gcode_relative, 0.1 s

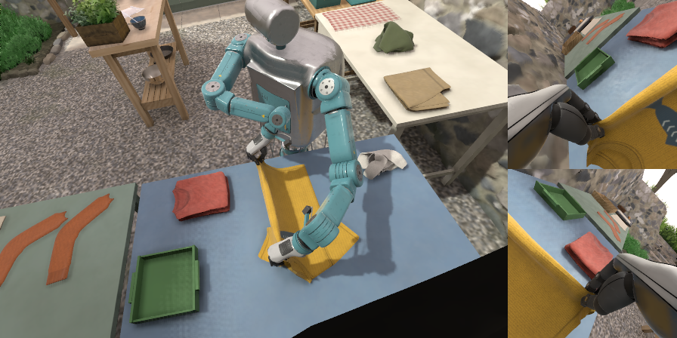R 355 120 127, 2 -1 -100, 89 -46 2, 0, tips 15 36 124, 21 49 125, 2 47 124. L 573 465 127, 2 -1 -100, -89 46 -2, 0, tips 16 -36 125, 21 -50 125, 5 -48 125. Base. Camera 730 653 938, -33 -51 -80, -74 67 -12

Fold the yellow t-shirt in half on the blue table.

T1 G91 G1 X3.2 Y-3.0 Z12.1 A0.1 B-0.1 C0.6 S0.0
T2 G91 G1 X-2.0 Y-0.5 Z12.0 A-0.2 B-0.1 C0.9 S0.0
